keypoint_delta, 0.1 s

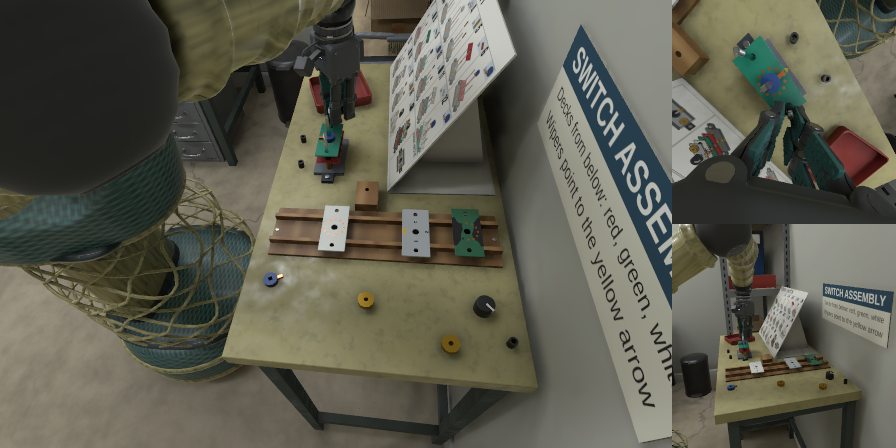R -30 441 605, -1 100 0, -49 0 87, 11. Camera 521, -7 80 60, 100 8 0

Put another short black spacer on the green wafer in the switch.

R498510500510500486495501513
